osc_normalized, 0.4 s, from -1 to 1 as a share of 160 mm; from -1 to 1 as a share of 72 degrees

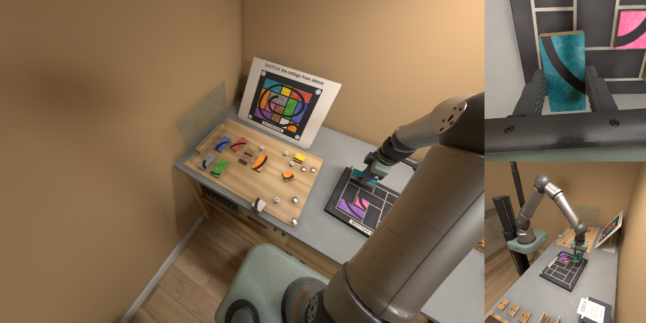R 546 -34 78, 0 0 -100, -100 3 0, 41. Base. Camera -6 188 690, 49 30 -82, 53 -85 0

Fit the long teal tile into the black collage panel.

[0.041, -0.076, -0.094, -0.004, -0.001, -0.036, 0.47, 0.000, 0.000, 0.000]
